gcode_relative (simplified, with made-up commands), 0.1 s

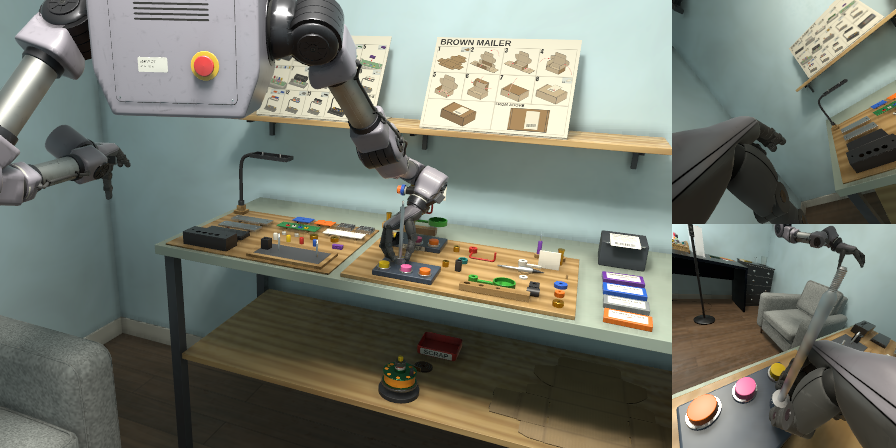R 392 -424 831, -32 -8 -94, -23 97 0, 21, tips 15 29 124, 22 64 126, 5 64 125, -11 40 66, -27 38 59. L 339 310 1030, 50 0 -86, -86 0 -50, 96, tips 15 12 123, 26 -105 124, 5 -106 125, -16 -106 122, -40 -102 103. Base. Camera -1063 -324 1377, 95 5 -30, 6 -100 2

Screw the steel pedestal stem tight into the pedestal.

T1 G91 G1 X0.2 Y-0.1 Z-0.7 A0.1 B-0.2 C-7.0 S4.2
T1 M100 (thumb) 0.5 1.6 -0.5
T1 M100 (index) 0.0 -1.4 -0.6
T1 M100 (ring) 0.0 0.0 -1.0
T1 M100 (little) 0.0 0.0 -1.0
